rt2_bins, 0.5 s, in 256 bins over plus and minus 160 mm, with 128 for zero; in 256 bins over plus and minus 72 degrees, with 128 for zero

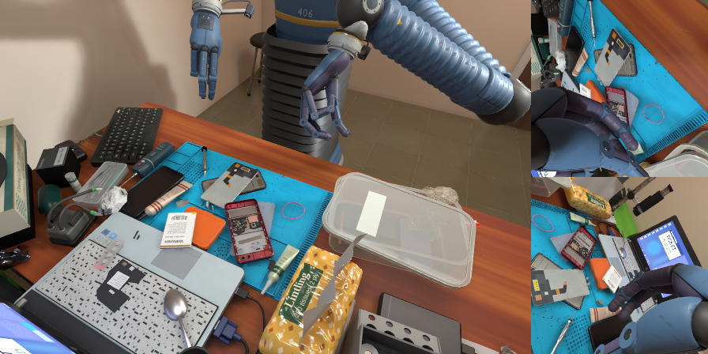R 709 3 194, 14 -10 -98, 85 53 7, 67, tips 15 1 143, 24 82 142, 6 83 142, -9 32 71. L 715 324 176, 46 54 -71, -37 84 40, 21, tips 15 -23 144, 23 -59 141, 6 -59 141, -9 -31 71. Camera 1224 434 521, -64 -34 -69, -48 88 1

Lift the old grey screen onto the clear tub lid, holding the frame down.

0 144 140 111 124 125 142 110 128 128 128 128 128 128 128 128 128 128 128 128 125 99 112 143 130 94 204 128 128 128 128 127 129 128 128 128 128 128 128
